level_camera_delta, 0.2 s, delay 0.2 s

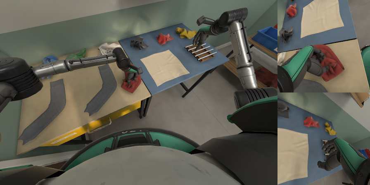R 361 371 530, 0 100 0, 12 0 99, 44, tips 16 17 124, 21 76 125, 4 76 125, -13 76 122, -28 78 109. L -45 507 348, -19 95 -26, -56 -33 -76, 23, tips 15 -28 124, 21 -66 125, 4 -66 125, -13 -67 122, -28 -68 109. Base. Head -8 57. Camera 1320, 1 88 47, 100 -1 0

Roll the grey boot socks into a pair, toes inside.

R500500500500500500499t500500500i500499500m500500500r500500500l500499500 L510499513509500494508t500504500i500496500m500496500r500496500l500496500 B500500500
